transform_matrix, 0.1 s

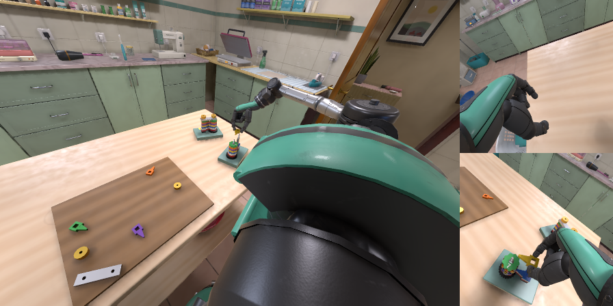R 324 -637 949, -4 27 -96, 99 11 0, 8, tips 15 31 124, 15 64 126, 7 43 68, -10 41 61, -21 40 55. L 549 303 1001, 0 -26 -97, -100 0 0, 31, tips 15 -15 124, 15 -79 125, 6 -44 74, -10 -40 66, -21 -39 60. Base. Head -61 36. Camera 102 -77 1295, 31 -71 -63, -87 -49 12
right matrix: -0.109 0.993 -0.035 0.324 0.957 0.115 0.266 -0.637 0.268 -0.005 -0.963 0.949; gripper: 0.008; thumb: 0.015 0.031 0.124; index: 0.015 0.064 0.126; middle: 0.007 0.043 0.068; ring: -0.010 0.041 0.061; little: -0.021 0.040 0.055
left matrix: 0.001 -1.000 0.002 0.549 -0.966 -0.001 -0.257 0.303 0.257 -0.001 -0.966 1.001; gripper: 0.031; thumb: 0.015 -0.015 0.124; index: 0.015 -0.079 0.125; middle: 0.006 -0.044 0.074; ring: -0.010 -0.040 0.066; little: -0.021 -0.039 0.060
base: 0.000 0.000 0.000
head: -1.063 0.624

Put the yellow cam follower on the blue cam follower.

right matrix: -0.035 0.999 -0.011 0.321 0.965 0.037 0.261 -0.650 0.261 -0.001 -0.965 0.940; gripper: 0.000; thumb: 0.016 0.035 0.123; index: 0.016 0.057 0.124; middle: 0.007 0.044 0.067; ring: -0.010 0.042 0.060; little: -0.021 0.040 0.054
left matrix: 0.001 -1.000 0.001 0.550 -0.966 -0.002 -0.257 0.303 0.257 -0.001 -0.966 1.001; little: -0.021 -0.039 0.059
head: -1.060 0.623
